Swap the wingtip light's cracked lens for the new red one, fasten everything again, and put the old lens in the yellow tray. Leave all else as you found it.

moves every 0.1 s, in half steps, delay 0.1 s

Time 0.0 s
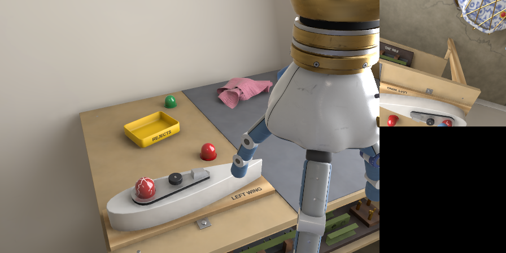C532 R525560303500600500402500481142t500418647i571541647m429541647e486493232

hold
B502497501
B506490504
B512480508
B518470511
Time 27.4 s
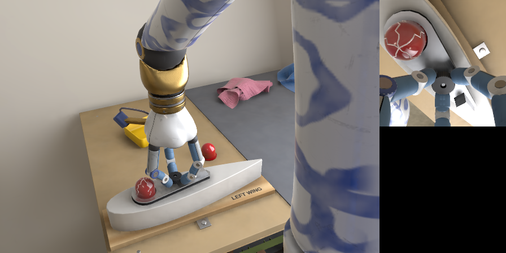C532 R489597360500600500553500585019t500483646i515510646m484509646e523494298

R501498502500376500500
R501498502500376500500
R498500501500376500500
R498498501500376500500
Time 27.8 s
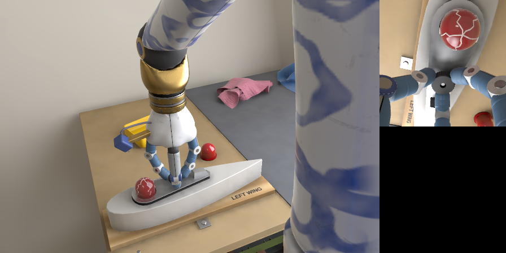C532 R489597360500600500468500595019t500483646i516509646m484509646e523494298

R498498501500376500500
R498500501500376500500
R498500501500376500500
R498498501502374499500
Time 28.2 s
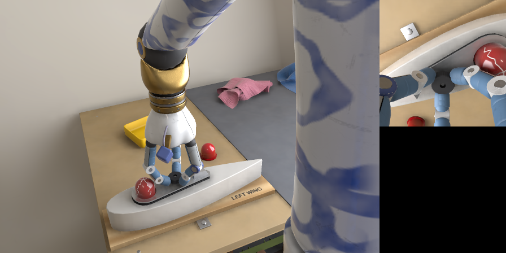C532 R489597360500600500406500535019t500483646i515509646m484508646e523494299

R498498501502376499500
R498498501500376500500
R498498501499376498500
R499498498500376500500
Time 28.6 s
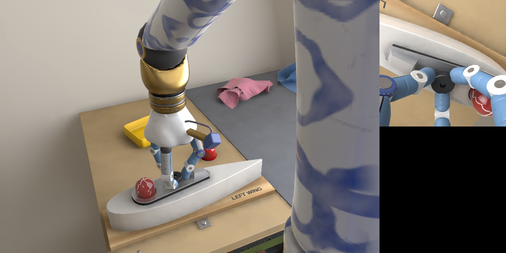C532 R489597360500600500414500448019t500482646i516509646m485508646e523494299

R499498498500378500500
R499496498500394500500
R499496498500418500500
R500496500500452500500
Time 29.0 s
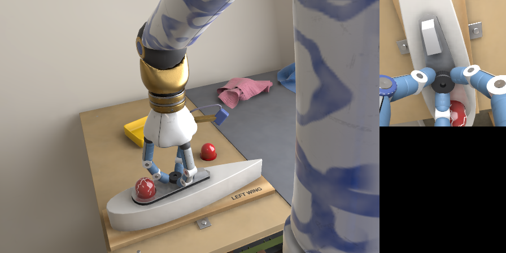C532 R489597360500600500478500403019t500482646i516509646m485509646e524494298

hold
hold
hold
R499494498t500507497i492494496m509496496
R499490498500502500500t500499500i499500500m501500500
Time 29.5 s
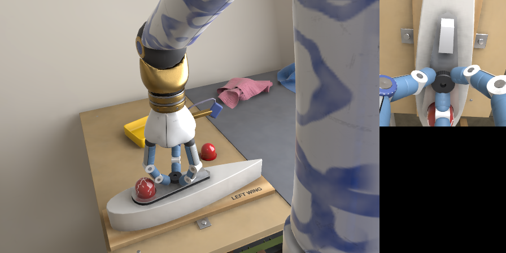C532 R489597360500600500492500400019t500482646i516509646m485509646e524494298

R500490500500512500500i501501500m499500500
R500490500500530500500t500499500m499501500
R500494500500564500500t500499499i501501499m498501499
R500496500500596500500t500498499i502501499m498501499
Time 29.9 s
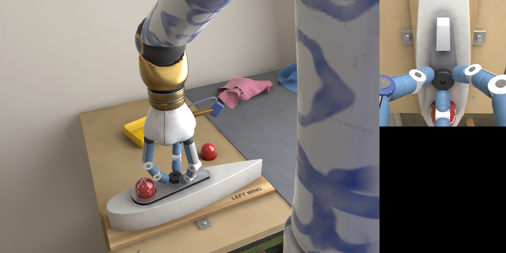C532 R489595360500600500476500403024t500480647i518510647m483510647e524494298

R500498500500616500500t500496500i504503500m496502500
R500500500500622500500i503502500
R500500500500624500500
R500500500500624500500
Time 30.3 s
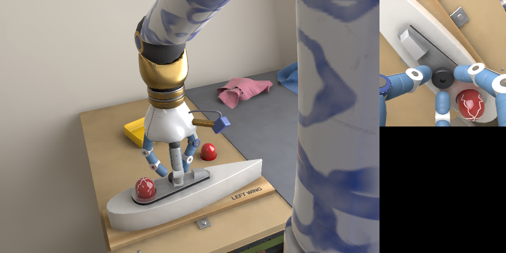C532 R489595360500600500412500452031t500477647i521512646m480511646e524494298

R500500500500622500500t500499500
R500500500500622500500
R500498500501624502500
R500498500501624502500
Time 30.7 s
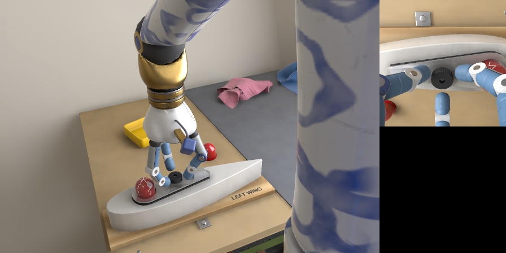C532 R489595360501600500407500537032t500476647i521512646m479512646e524494297

R502500499500624500500
R500500500500624500500
R500500500500624500500
R500500500501624502500
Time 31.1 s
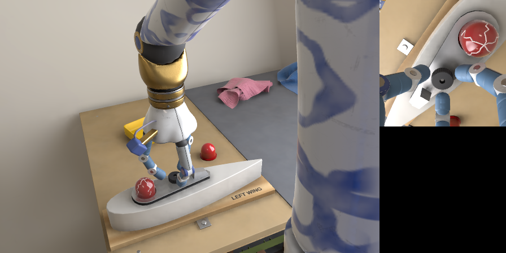C532 R489595360501600500471500596032t500475647i521512646m479512646e524494297

R500500500501624502500
R500498500500622500500
R500498500500624500500
R500500500500624500500
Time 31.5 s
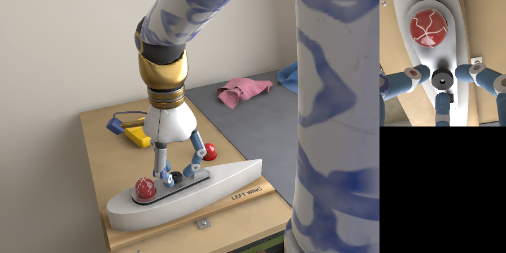C532 R489595360501600500556500583032t500475647i521512646m479512646e524494297

R502500499501624502500
R500500500501622502500
R500500500500624500500
R500500500500622500500
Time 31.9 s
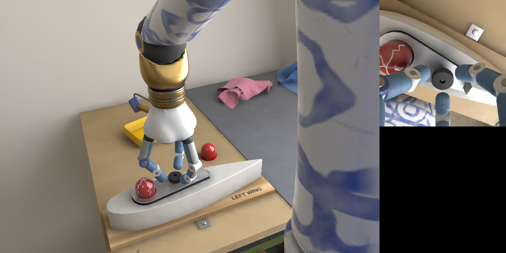C532 R489595360500600500600500509032t500475647i521512646m479512646e524494297

R500502500500612500500
R499506498500596500500t500503500i498499500m502499500
R500508500500568500500t500505500i496498500m504498500
R500510500500542500500t500505500
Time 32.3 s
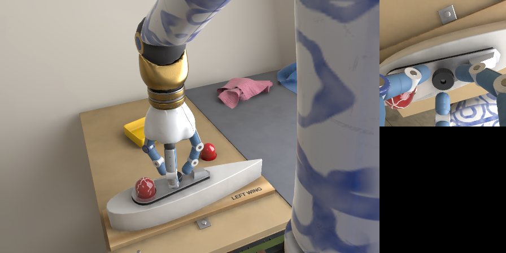C532 R489596360500600500579500438030t500477647i521512646m480511647e523494298

R500506500500520500500t500505500i496498500m504498500
R500502500500502500500t500505500i496498500m504498500
R500500500500474500500t500501500i500501500m502499500
R500500500500446500500t500505498i494496497m506496497
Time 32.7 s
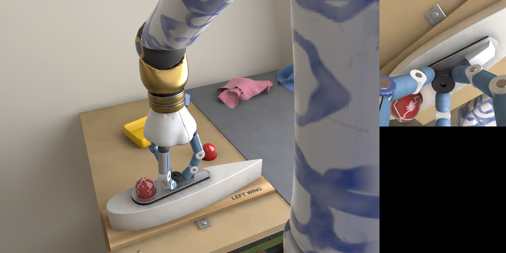C532 R489597360500600500572500430022t500481647i517510647m483510647e523494298

R500500500500414500500t500510495i487492493m513493493
R500500500500390500500t500514493i483488490m518491490
R500500500500382500500
R500498500500380500500
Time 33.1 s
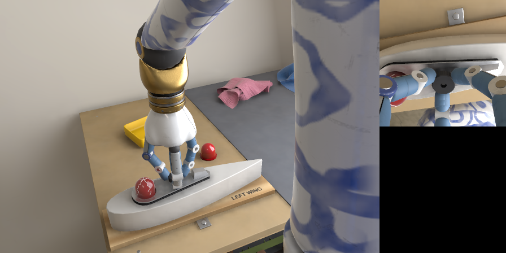C532 R489597360500600500599500488019t500483646i516510646m484508646e523494298

R500498500500378500500i485489491
R500498500500378500500
R501498502500378500500
R501498502500378500500
